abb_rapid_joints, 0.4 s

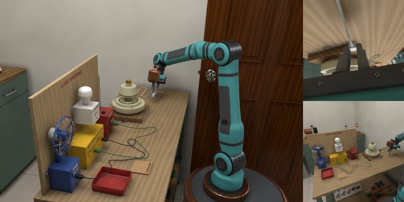R joints 41 7 106 29 91 -130, 559 -293 72, 6 60 -80, -99 12 1, 15. Camera 241 1446 792, 17 -90 -40, -98 -20 3
MoveAbsJ [41.3,7.1,105.6,29.4,90.5,-130.4], vmax, fine, tool0;
g_MoveTo 14.7;

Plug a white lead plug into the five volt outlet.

MoveAbsJ [34.2,-5.4,117.2,32.0,79.0,-112.8], vmax, fine, tool0;
g_MoveTo 0.0;
